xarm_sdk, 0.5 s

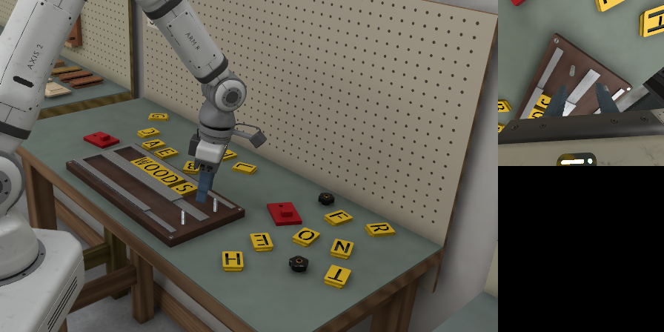R 339 -313 74, 1 14 -99, -100 6 -1, 48. Base. Camera -721 -470 651, 90 6 -43, 9 -99 6
arm.set_servo_cartesian([339.3, -312.6, 74.1, -179.7, 8.2, -93.1])
arm.set_gripper_position(369)
base.move(0.0, 0.0, 0.0)

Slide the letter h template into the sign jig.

arm.set_servo_cartesian([250.8, -361.1, 74.0, -179.6, 3.2, -141.7])
base.move(0.3, 0.0, 0.0)
